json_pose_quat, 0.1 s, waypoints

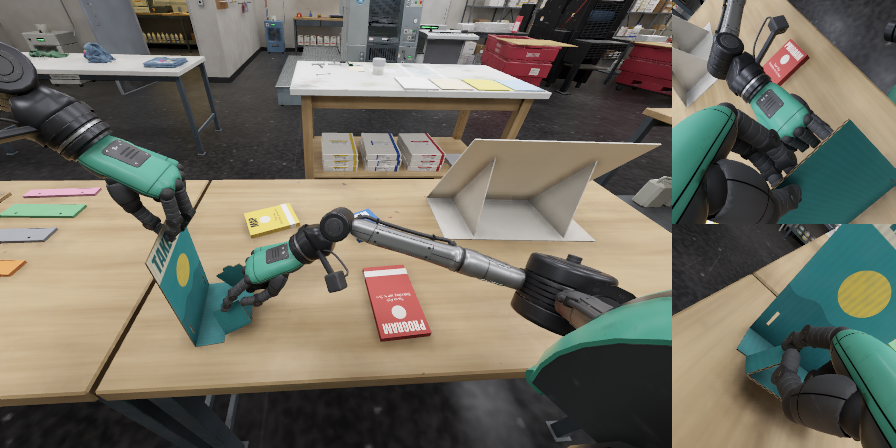R 434 -23 42, 6 25 -97, 17 95 25, 0, tips 33 78 94, 29 111 121, 6 41 64, -10 38 59, -22 38 55. L 480 80 218, 4 4 -100, 37 93 5, 0, tips 14 -39 124, 23 -52 124, 5 -49 124, -10 -43 56, -22 -42 51. Base. Camera 114 -33 494, 69 -31 -65, -38 -92 3
{"right": {"position": [0.434, -0.023, 0.042], "rotation": [0.017, 0.087, 0.988, 0.127], "gripper": 0.000, "thumb": [0.033, 0.078, 0.094], "index": [0.029, 0.111, 0.121], "middle": [0.006, 0.041, 0.064], "ring": [-0.010, 0.038, 0.059], "little": [-0.022, 0.038, 0.055]}, "left": {"position": [0.480, 0.080, 0.218], "rotation": [0.016, 0.187, 0.982, 0.021], "gripper": 0.000, "thumb": [0.014, -0.039, 0.124], "index": [0.023, -0.052, 0.124], "middle": [0.005, -0.049, 0.124], "ring": [-0.010, -0.043, 0.056], "little": [-0.022, -0.042, 0.051]}, "base": [0.000, 0.000, 0.000]}

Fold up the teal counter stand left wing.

{"right": {"position": [0.443, -0.049, 0.024], "rotation": [0.019, 0.088, 0.987, 0.131], "index": [0.029, 0.110, 0.121], "middle": [0.005, 0.041, 0.064], "ring": [-0.010, 0.038, 0.058], "little": [-0.022, 0.037, 0.055]}, "left": {"position": [0.480, 0.079, 0.217], "rotation": [0.017, 0.187, 0.982, 0.022], "thumb": [0.013, -0.053, 0.118], "index": [0.023, -0.047, 0.123], "middle": [0.005, -0.041, 0.119]}}
